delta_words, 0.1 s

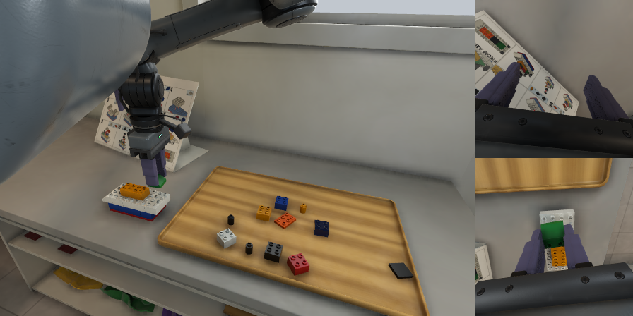R -187 339 530, 0 100 0, -20 0 -98, 30. L -392 242 752, 0 100 0, -99 0 -11, 94. Base. Camera 451, 1 47 88, 100 -2 0

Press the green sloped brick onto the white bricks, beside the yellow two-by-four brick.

R left 16 down 8 cw 6 close 13 L right 0 B500500500
